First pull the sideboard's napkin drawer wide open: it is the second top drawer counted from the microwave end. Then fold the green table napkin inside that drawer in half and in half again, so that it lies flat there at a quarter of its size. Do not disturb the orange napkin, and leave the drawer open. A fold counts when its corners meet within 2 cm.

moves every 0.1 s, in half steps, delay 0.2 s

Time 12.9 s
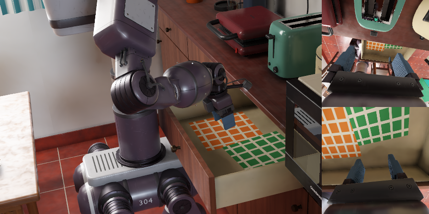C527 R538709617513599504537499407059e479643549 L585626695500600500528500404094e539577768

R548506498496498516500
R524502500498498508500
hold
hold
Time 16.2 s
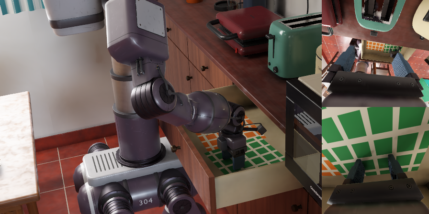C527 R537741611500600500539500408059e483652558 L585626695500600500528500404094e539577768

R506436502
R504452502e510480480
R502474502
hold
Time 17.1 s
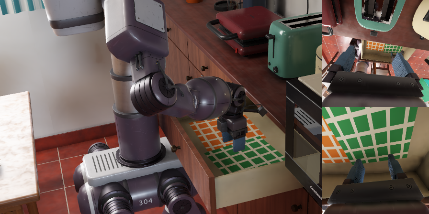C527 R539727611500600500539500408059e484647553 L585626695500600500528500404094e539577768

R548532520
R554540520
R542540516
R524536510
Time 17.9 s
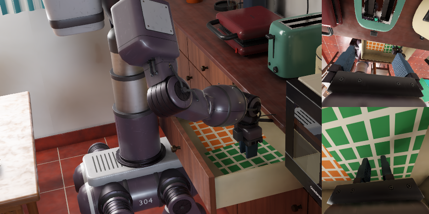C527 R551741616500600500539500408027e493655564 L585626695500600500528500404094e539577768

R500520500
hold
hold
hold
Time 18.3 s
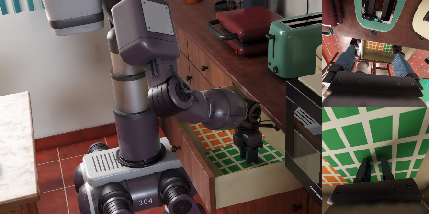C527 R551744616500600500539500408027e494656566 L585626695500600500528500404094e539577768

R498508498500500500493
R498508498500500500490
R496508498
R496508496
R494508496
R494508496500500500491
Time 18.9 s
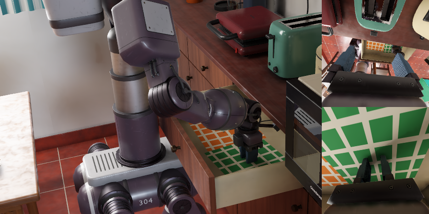C527 R551744616500600500539500408018e494656566 L585626695500600500528500404094e539577768

hold
R494508496500500500495
hold
R494508496
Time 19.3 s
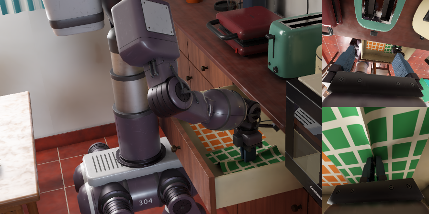C527 R550744616500600500540500408002e493656565 L585626695500600500528500404094e539577768

hold
R494508496
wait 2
R496504498
R496500496
R502492488500502500500
R508486478
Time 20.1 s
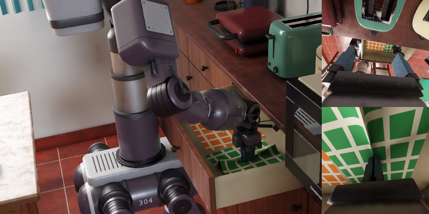C527 R550744616500600500540500408002e493656565 L585626695500600500528500404094e539577768

R508488466500504500500
R502494456500508500500
R500498448500510500500
R498498446500512500500
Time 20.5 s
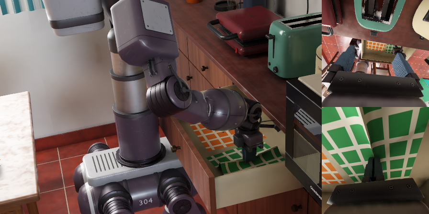C527 R551742610500600500537500407002e492653561 L585626695500600500528500404094e539577768

R498492448500510500500
R500486452500508500500
R498472462500506500500
R498460472
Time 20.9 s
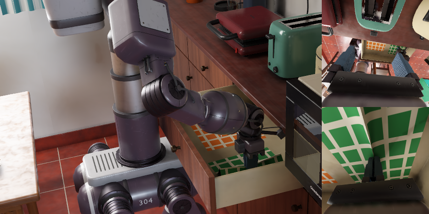C527 R551741599500600500530500405002e489649556 L585626695500600500528500404094e539577768

R496460478500502500500
R498466482
R500480490
hold
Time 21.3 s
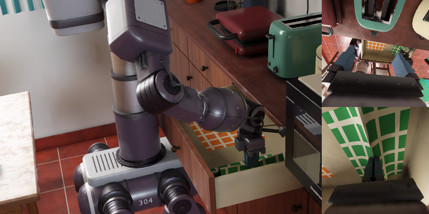C527 R550733593500600500527500404002e487644550 L585626695500600500528500404094e539577768

R500500500
hold
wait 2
R498482504
R498464510
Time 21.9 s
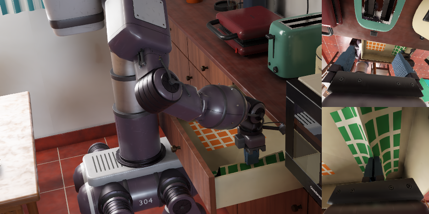C527 R550731592500600500527500404002e487643550 L585626695500600500528500404094e539577768

R494458522496500498500
R490462534494500498500
R486472544490500498500
R486482550488500496500
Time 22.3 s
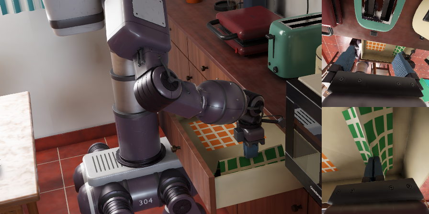C527 R549724595501600498527498404002e487641548 L585626695500600500528500404094e539577768

R486496552480500496500
R486504550474500494500
R486512550468502492500
R486514548466502490500
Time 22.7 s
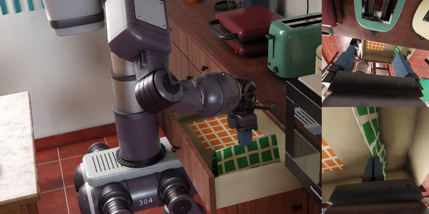C527 R546722606504599486527486405002e488647554 L585626695500600500528500404094e539577768

R488518546466500490500
R488524544466500490500
R488530542466500490500
R488534540468500492500
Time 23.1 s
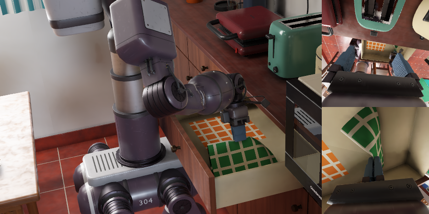C527 R544725616511592463525461411002e492657567 L585626695500600500528500404094e539577768

R488536536470500492500
R490536536472500492500
R492534532478500494500
R492532526482500496500
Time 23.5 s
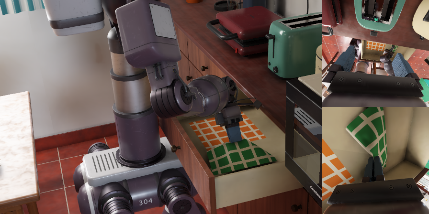C527 R541732624517580442522440423002e495665581 L585626695500600500528500404094e539577768

R494530520486500496500
R494528518492500498514
R496516512496500500500
hold
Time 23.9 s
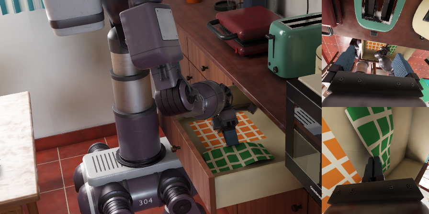C527 R540739629519571433519430431002e496669591 L585626695500600500528500404094e539577768

hold
hold
hold
R500498502
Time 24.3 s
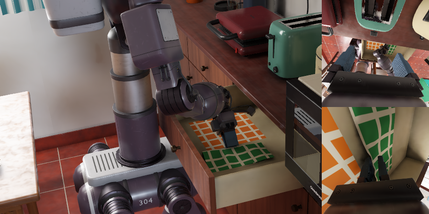C527 R539740630519571432519429432016e496669592 L585626695500600500528500404094e539577768

R496486512
R494474524504502500500
R492466520516508500500e494496486
R494462508528516502500
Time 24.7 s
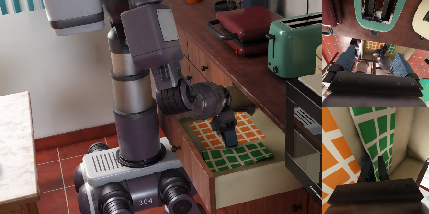C527 R539738632519571432519430432016e496669592 L585626695500600500528500404094e539577768

R498460496540522504500
R498460490550526506500
R500458486554530506500
R500458488554534504540
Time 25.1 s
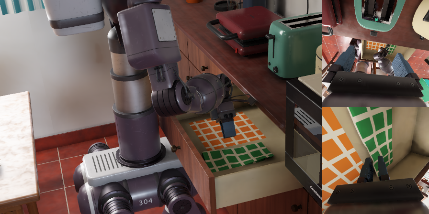C527 R538730633510585449511448415016e490667583 L585626695500600500528500404094e539577768

R500468494544544498540
R500480498530554496540
R500490502518562494540
R500498504512566494539e456514534
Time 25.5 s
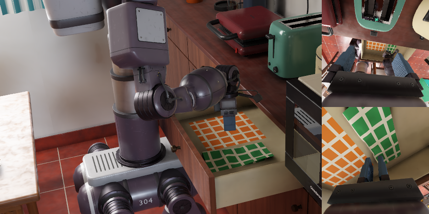C527 R538722632499598481484481403016e478666578 L585626695500600500528500404094e539577768

R500502506510568494500
R500502506508568494500
R500500506506568494500
R502500504506566492500
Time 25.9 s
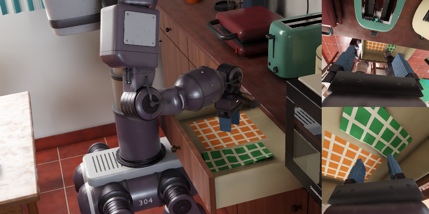C527 R538721632496600492439491421056e468669587 L585626695500600500528500404094e539577768

R502500504506560492500
R500500504506552494500
R502500504506538496500
R502500502504526498500e488502516
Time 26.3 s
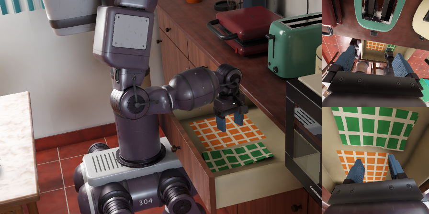C527 R538721634499600498410498457060e460671598 L585626695500600500528500404094e539577768

R500500500
hold
R500500500500500500500
hold
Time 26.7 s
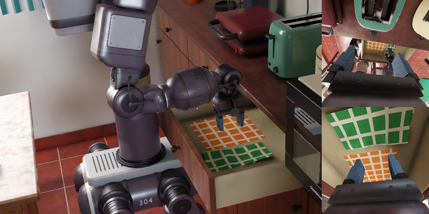C527 R538721634500600500404500473060e458672600 L585626695500600500528500404094e539577768

R500502500500500500504
R494514492
R488530482
R482548470
R478560464
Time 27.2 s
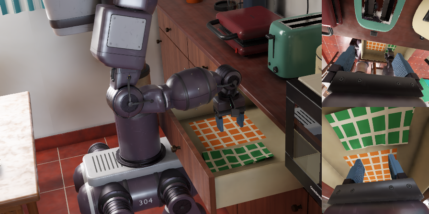C527 R537723633500600500404500473064e457671600 L585626695500600500528500404094e539577768

R480558466
R486550476
R492542486
R496538492
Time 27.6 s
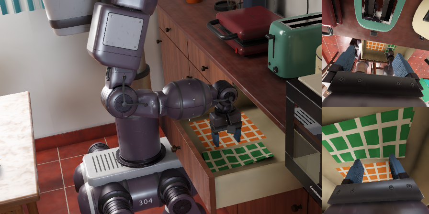C527 R534735626500600500404500473064e454670598 L585626695500600500528500404094e539577768

R498534498
R500530500500500500508
R500516500
R502506498500500500516
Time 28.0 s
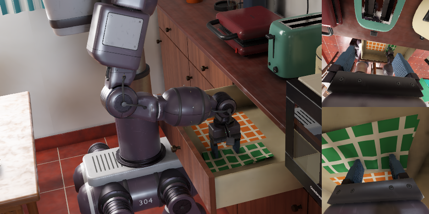C527 R532743625500600500404500473064e455670598 L585626695500600500528500404094e539577768

hold
R500506496500500498523
R498506496
R498506494
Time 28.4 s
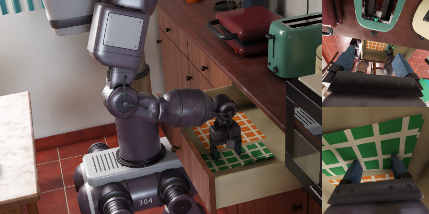C527 R533744624500600500404500473085e455670598 L585626695500600500528500404094e539577768

hold
R500506494
hold
R500504496
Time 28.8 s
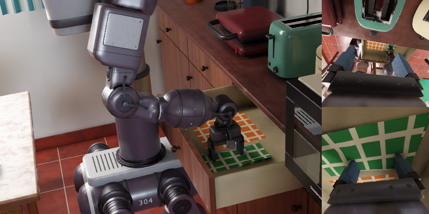C527 R533744624500600500404500473088e455670598 L585626695500600500528500404094e539577768

R500490496e498498488
R500474498500500498490
R504452510500500500490
R510436520500500500472
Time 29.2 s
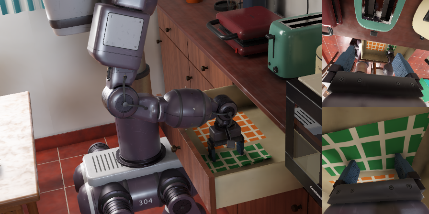C527 R533742623500600500404500473088e455670596 L585626695500600500528500404094e539577768

R516434532
R518440536
R516454530
R512468520
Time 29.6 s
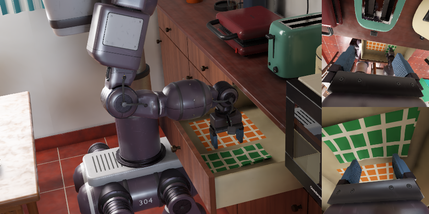C527 R535730628500600500404500473078e455671599 L585626695500600500528500404094e539577768

R506486510
R502496504
hold
hold
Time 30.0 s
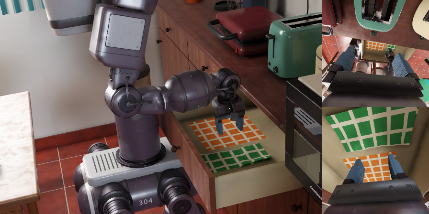C527 R538724632500600500404500473060e457671600 L585626695500600500528500404094e539577768

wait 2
R502516490500500500470
R504534480
R506548472500502500500e506498486
R506552472e508498488
